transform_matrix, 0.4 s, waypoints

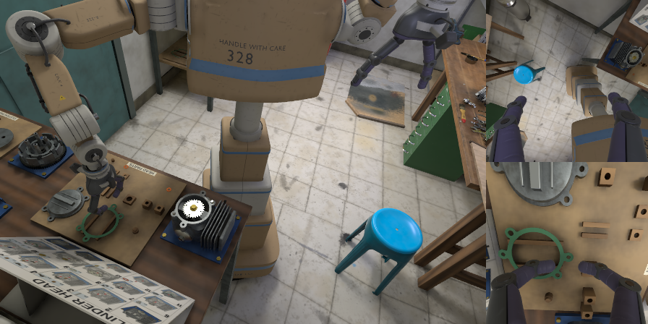R 331 -433 32, 0 0 -100, -90 44 0, 32, tips 0 -25 130, 0 24 131. L 345 220 485, 0 0 -100, 0 -100 0, 126, tips 0 75 146, 0 -74 147. Base. Camera 841 -165 790, -66 14 -74, 9 99 10
right matrix: -0.439 -0.899 -0.001 0.331 -0.899 0.439 0.000 -0.433 0.001 0.000 -1.000 0.032; gripper: 0.032; thumb: 0.000 -0.025 0.130; index: 0.000 0.024 0.131
left matrix: 1.000 -0.001 -0.002 0.345 -0.001 -1.000 0.002 0.220 -0.002 -0.002 -1.000 0.485; gripper: 0.126; thumb: 0.000 0.075 0.146; index: 0.000 -0.074 0.147
base: 0.000 0.000 0.000

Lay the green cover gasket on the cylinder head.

right matrix: -0.446 -0.895 0.007 0.332 -0.895 0.446 0.003 -0.432 -0.006 -0.005 -1.000 0.007; thumb: 0.000 -0.025 0.131
left matrix: 1.000 -0.001 -0.004 0.345 -0.001 -1.000 0.002 0.220 -0.004 -0.002 -1.000 0.485
